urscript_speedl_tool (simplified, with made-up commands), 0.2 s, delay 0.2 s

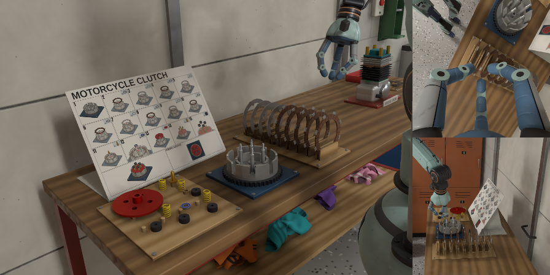R 340 247 1057, -29 92 -25, -64 0 77, 26, tips 0 -21 147, 18 10 146, -18 10 146. Base. Camera 1334, -2 37 93, 100 6 0

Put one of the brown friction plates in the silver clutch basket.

speedl(in_tool([-0.074, -0.021, 0.132, 0.00, 0.00, 0.00]), a=5)
rq_move(208)
set_thumb([0.000, 0.000, 0.000])
set_index([0.000, 0.000, 0.000])
set_middle([0.000, 0.000, 0.000])
set_base([0.000, 0.000, 0.00])
